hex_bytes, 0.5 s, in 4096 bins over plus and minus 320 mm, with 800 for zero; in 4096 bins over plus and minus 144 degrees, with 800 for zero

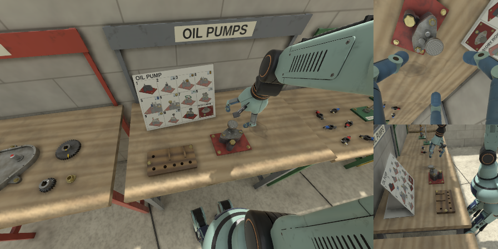R 226 409 373, 1 96 30, -19 -29 94, 89, tips 0 -53 147, 46 27 146, -45 26 147. Base. Camera 633, 0 79 61, 100 0 0

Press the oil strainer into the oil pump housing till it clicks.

done
